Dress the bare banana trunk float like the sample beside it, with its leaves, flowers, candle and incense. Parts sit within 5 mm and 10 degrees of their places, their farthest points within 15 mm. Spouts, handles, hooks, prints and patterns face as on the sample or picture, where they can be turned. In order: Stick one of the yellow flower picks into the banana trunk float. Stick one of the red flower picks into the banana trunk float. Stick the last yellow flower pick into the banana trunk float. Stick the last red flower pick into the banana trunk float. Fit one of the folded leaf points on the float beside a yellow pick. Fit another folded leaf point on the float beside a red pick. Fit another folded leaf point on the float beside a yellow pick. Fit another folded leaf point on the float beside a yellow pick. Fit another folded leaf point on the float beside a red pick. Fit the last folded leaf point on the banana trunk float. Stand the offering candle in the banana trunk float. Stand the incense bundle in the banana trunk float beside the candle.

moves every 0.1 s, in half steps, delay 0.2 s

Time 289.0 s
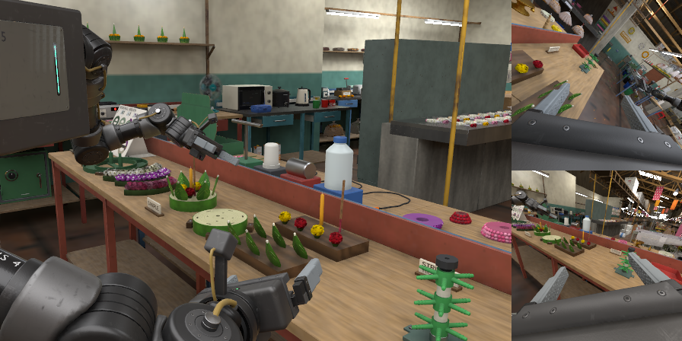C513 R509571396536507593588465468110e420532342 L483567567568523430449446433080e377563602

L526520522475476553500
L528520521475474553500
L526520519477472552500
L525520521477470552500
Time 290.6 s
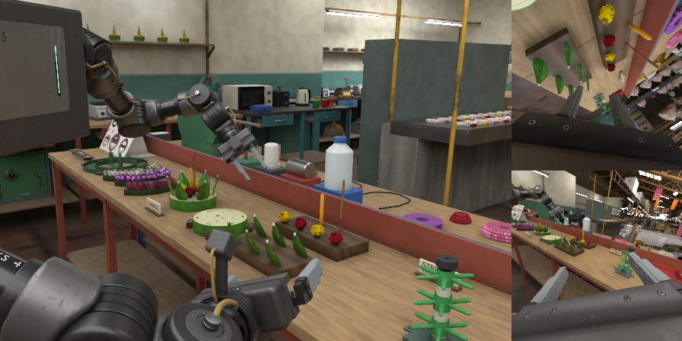C513 R509571396536507593588465468110e420532342 L505584586557574463582448523049e408544620

L525518524483446529500e542468510
L523516522486444526500e542458513
L523516522488442525500e544468506
L523514522487442521500e547480497
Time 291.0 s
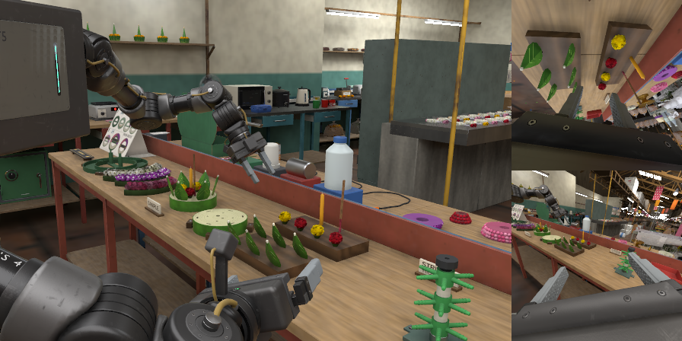C513 R509571396536507593588465468110e420532342 L510588591551582475574472561049e418537622

L525516524488442519500e547470500
L525516524488442519500e548474496
L525516524491440517500e548482490
L523516522491438514500e549484488
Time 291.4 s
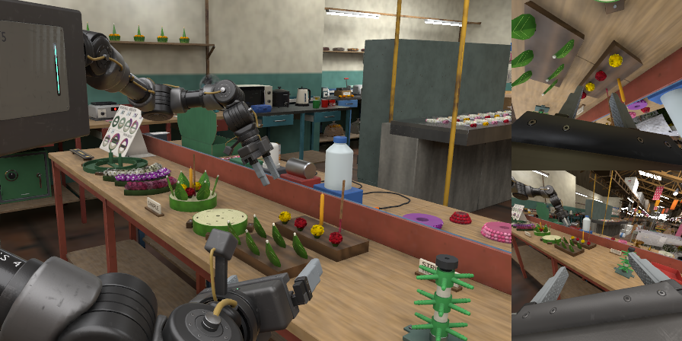C513 R509571396536507593588465468110e420532342 L515591596545589489544489589049e428532621

L523514522492438512500e547492483
L522514523493438510500e547496481
L523516522496438507500e547492481
L523518522497440506500e548494478
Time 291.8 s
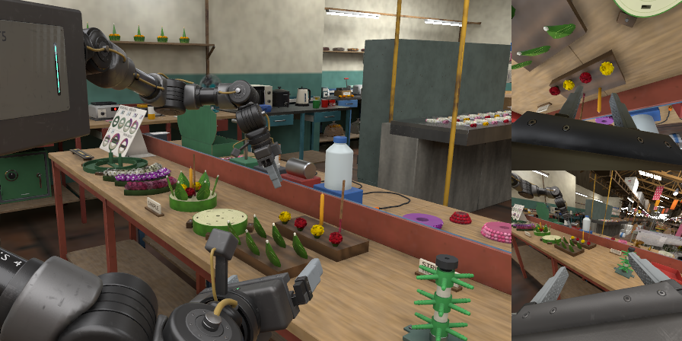C513 R509571396536507593588465468110e420532342 L521595601538593502500498600049e438530618

L521534519497448503500e538514473
L514552515499458501500
L507552510500476500500
L503540503500492500500
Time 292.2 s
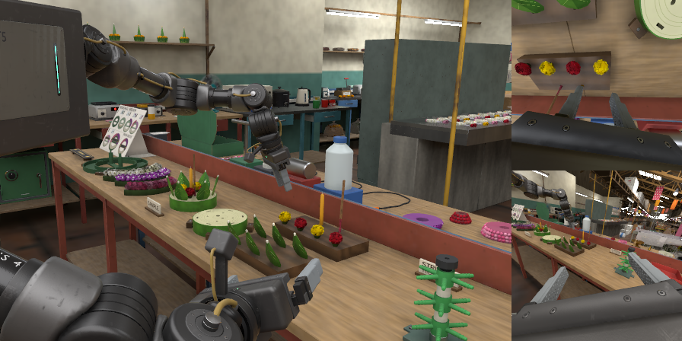C513 R509571396536507593588465468110e420532342 L525601606531594514459500591049e446532612

L500522500500498500500
hold
hold
L499500499
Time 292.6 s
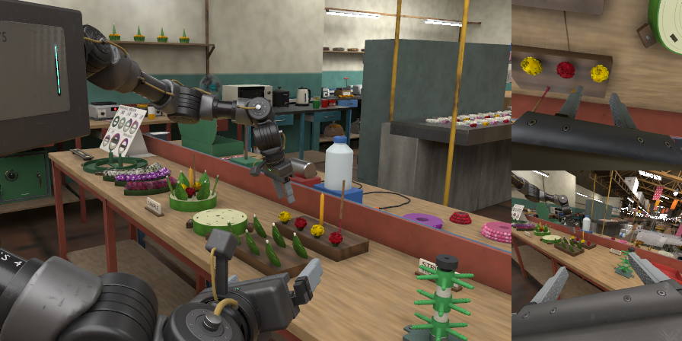C513 R509571396536507593588465468110e420532342 L526608607530594516452500588049e447535610

hold
L500506500
L499516501
L499530501
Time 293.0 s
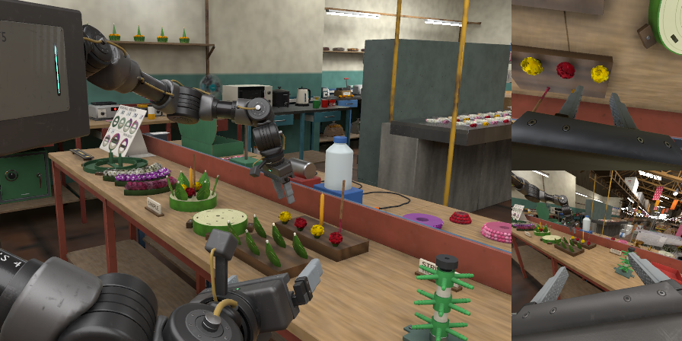C513 R509571396536507593588465468110e420532342 L526608606530594516452500588049e447535610

L500542500
L499548501501500499497
L499550501501500499496
L497544500
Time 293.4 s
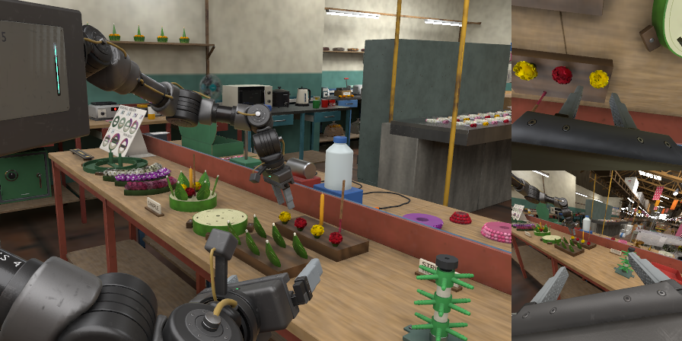C513 R509571396536507593588465468110e420532342 L526616606530594516452500588049e446539609

L499534501500500500497
L500522500
L500508500500500500497
L500500500
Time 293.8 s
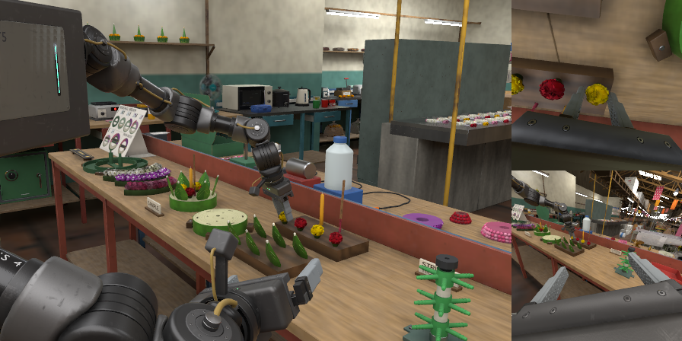C513 R509571396536507593588465468110e420532342 L526625607530594516452500588042e446543606

hold
L500500500500500500497
hold
hold
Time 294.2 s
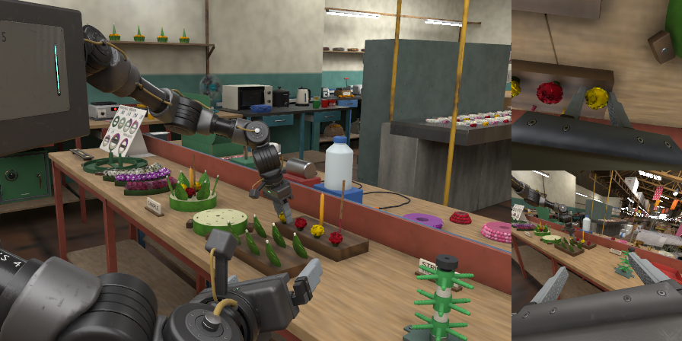C513 R509571396536507593588465468110e420532342 L526625607530594516452500588038e446543606

L500500500500500500497
L500492500
L500478500
L500456500
L497436500500500500497
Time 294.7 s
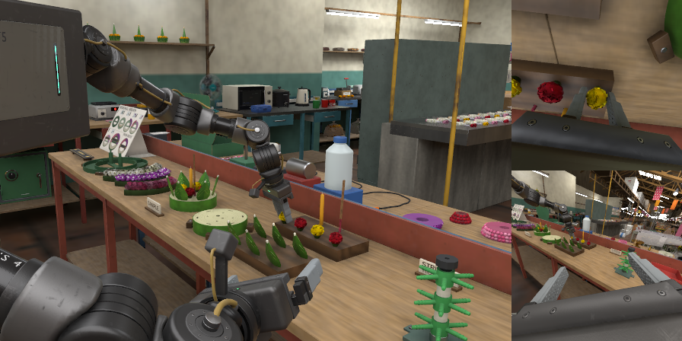C513 R509571396536507593588465468110e420532342 L526623607530594516452500588035e446542607

L479432503500500500496
L449446509500500500508
L422466516
L404486521500500500508
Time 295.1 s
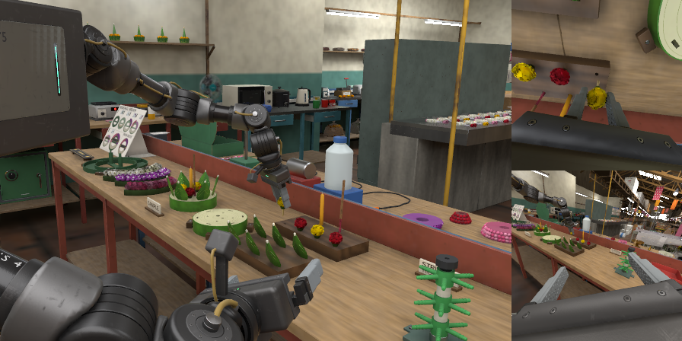C513 R510571395536507593588465468110e420532342 L521610608530594517452500588033e442535614

L397498522e436412557
L400502519e457382548
L403500516e489350532
L403502513e517346509
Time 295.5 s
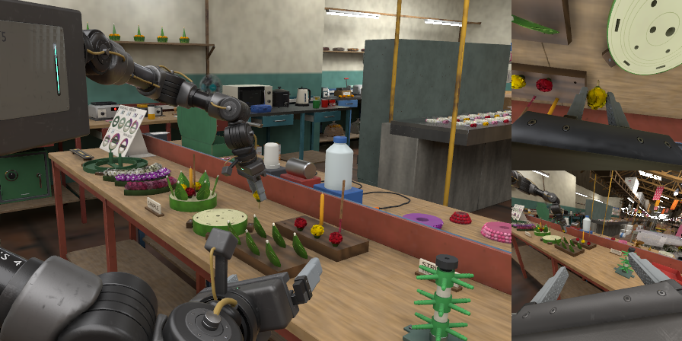C513 R509571396536507593588465468110e420532342 L500608612531594518452499588033e429516625

L400500516e526368492
L393502517
L400502522497500500500
L410510521
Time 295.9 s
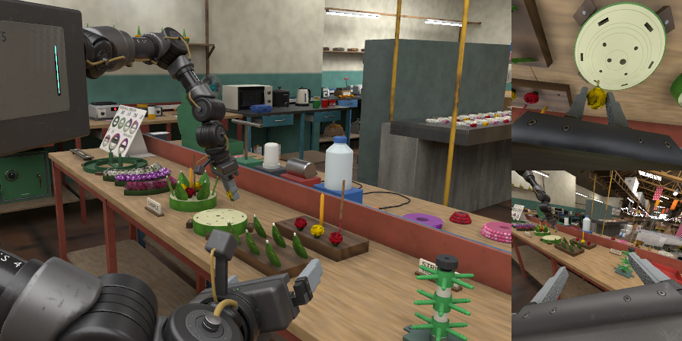C513 R509571395536507593588465468110e420532342 L478609615530594517452499588033e434488625

L430520516
L463528507
L489526502
L499516501
